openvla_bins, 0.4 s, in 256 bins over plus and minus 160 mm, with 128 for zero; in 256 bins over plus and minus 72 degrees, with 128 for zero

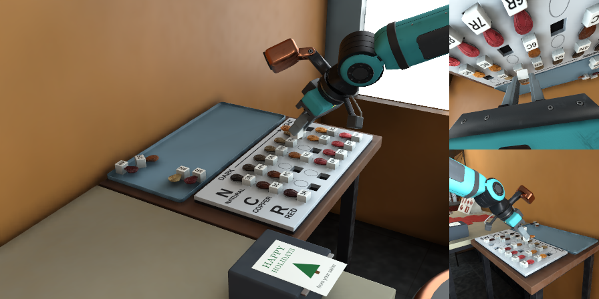R 163 -49 1202, -43 55 71, -67 33 -66, 21. Base. Camera 589, -3 -89 -46

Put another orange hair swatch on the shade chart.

146 140 129 130 120 123 26 128 128 128
